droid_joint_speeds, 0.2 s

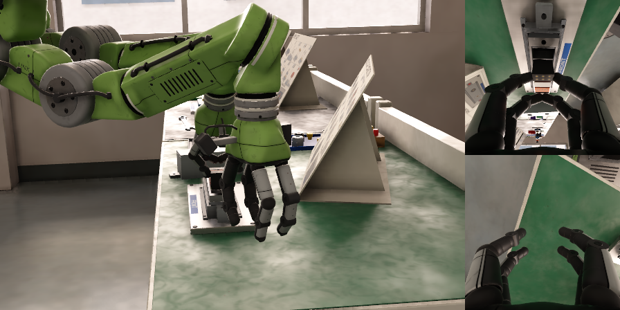R joints 49 -35 92 55 121 147 -25, 316 -471 109, 0 1 -100, -11 99 1, 52, tips 18 -34 147, 18 34 146, -18 34 147, -18 -33 146. L joints -56 11 70 16 39 -148 92, 396 -125 97, 12 42 -90, -95 31 2, 28, tips 19 22 146, 18 -22 146, -18 -6 141, -18 6 141. Torso joints 693. Base. Camera -33 -1210 412, 38 89 -24, 92 -40 -3

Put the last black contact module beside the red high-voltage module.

[0.00, 0.00, 0.00, 0.00, 0.00, 0.00, 0.00, 0.59, 0.000, 0.000, 0.000, 0.000, 0.000, 0.000, 0.000, 0.000, 0.000, 0.000, 0.000, 0.000, 0.00, 0.00, -0.08, 0.04, -0.06, 0.08, -0.04, 0.90, 0.000, 0.000, 0.000, 0.000, 0.000, 0.000, 0.000, 0.000, 0.000, 0.000, 0.000, 0.000, 0.000, 0.000, 0.000, 0.00]
